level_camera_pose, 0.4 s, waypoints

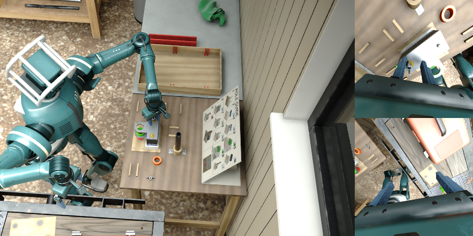R -345 1460 600, 0 100 0, -39 0 -92, 110. L -53 1740 1099, 0 100 0, -81 0 -59, 36. Base. Camera 1871, 3 84 54, 100 -4 0
R414865400500600500461500408110 L487935525500600500419500441036 B500500500

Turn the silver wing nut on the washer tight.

L482935520500600500445500417036
